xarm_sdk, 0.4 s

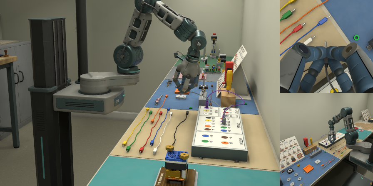R 463 112 130, -26 28 -92, 96 19 -21, 7, tips 0 -9 157, 9 0 157, 0 17 156, -18 0 156. Base. Camera 617 -1551 525, -21 95 -24, 98 22 1
arm.set_servo_cartesian([462.8, 112.5, 129.5, -167.2, -18.7, 97.3])
arm.set_gripper_position(35)
arm.move_thumb(0.0, -8.8, 156.7)
arm.move_index(8.9, 0.0, 156.9)
arm.move_middle(0.0, 16.9, 156.1)
arm.move_ring(-18.1, 0.0, 155.8)
base.move(0.0, 0.0, 0.0)

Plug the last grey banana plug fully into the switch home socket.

arm.set_servo_cartesian([511.9, 86.8, 156.0, -181.0, -13.1, 108.7])
arm.set_gripper_position(0)
arm.move_thumb(0.0, 4.2, 148.7)
arm.move_index(-11.1, 0.0, 144.0)
arm.move_middle(0.0, -1.1, 146.1)
arm.move_ring(-0.1, 0.0, 145.8)
